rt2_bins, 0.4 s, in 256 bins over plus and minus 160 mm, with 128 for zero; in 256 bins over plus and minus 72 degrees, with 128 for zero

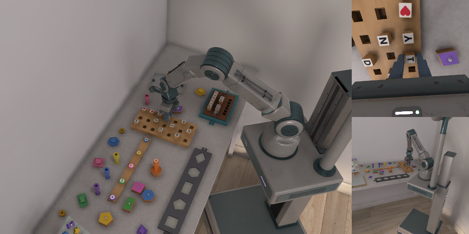R 455 -328 43, -1 0 -100, -58 -81 0, 25. Base. Camera 771 822 1413, -19 -63 -75, -97 24 5

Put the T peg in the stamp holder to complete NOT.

0 128 128 129 128 128 128 255 128 128 128
